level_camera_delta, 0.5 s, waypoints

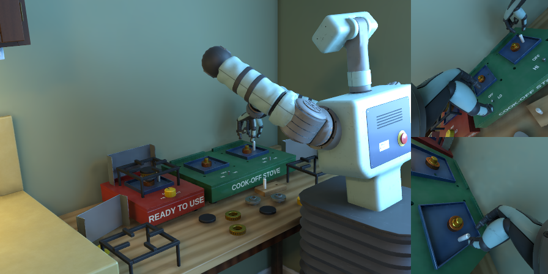R 181 573 1949, -2 100 1, -93 -2 38, 13, tips 13 20 104, 13 55 105, 5 37 55. L 127 500 1668, -1 100 2, 70 2 -71, 27, tips 13 -12 105, 13 -67 105, 5 -37 62. Base. Camera 724, -1 28 96, 100 4 0

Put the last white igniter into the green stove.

R529402432500544499501t500500501i500503500m500500506 L565606507501508501498t500499500i500501500m500500501 B500500500
